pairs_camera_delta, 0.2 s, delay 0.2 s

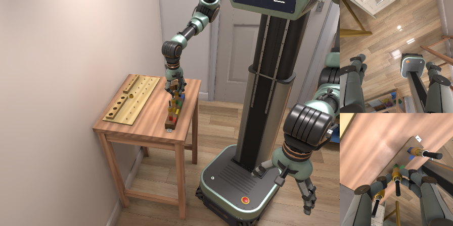R 31 -105 1268, 9 75 66, 86 -39 32, 16, tips 0 -18 146, 12 15 147, -12 16 146. L 292 200 661, 6 76 65, -72 -42 56, 126, tips 0 75 145, 12 -74 147, -12 -74 147. Base. Camera 850, -6 -76 -65

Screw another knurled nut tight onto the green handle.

R: position x=-1 y=-1 z=+2 rotation rx=+2.7 ry=+34.0 rz=+29.2 grip=-15 thumb thumb_x=+0 thumb_y=+12 thumb_z=-5 index index_x=+0 index_y=-9 index_z=-3 middle middle_x=+0 middle_y=-9 middle_z=-3 | L: position x=+0 y=+0 z=+0 rotation rx=+0.0 ry=+0.0 rz=+0.0 | base forward=+0 left=+0 turn_left=+0.0
